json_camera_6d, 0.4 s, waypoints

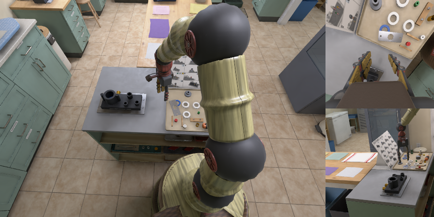R 3 -86 913, -1 52 85, 41 78 -47, 58. Camera 862, 0 -52 -86
{"arm": {"position": [0.003, -0.086, 0.913], "rotation": [0.911, -0.347, 0.223, 0.412, 0.781, -0.468], "gripper": 0.058}}

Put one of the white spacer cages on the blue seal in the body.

{"arm": {"position": [0.146, -0.049, 0.966], "rotation": [0.999, -0.038, 0.031, 0.048, 0.854, -0.519], "gripper": 0.058}}
